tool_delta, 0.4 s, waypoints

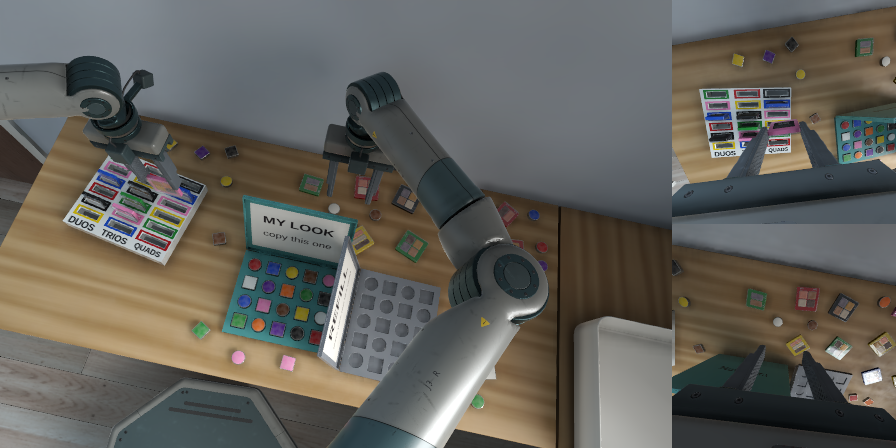R 90 827 404, -4 99 -15, 98 2 -18, 68. L -290 815 415, 8 100 -5, 97 -9 -24, 57. Camera 978, 7 93 37, 100 -7 0

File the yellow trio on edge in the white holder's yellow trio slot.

R495515549485489461499 L503492537510502515494
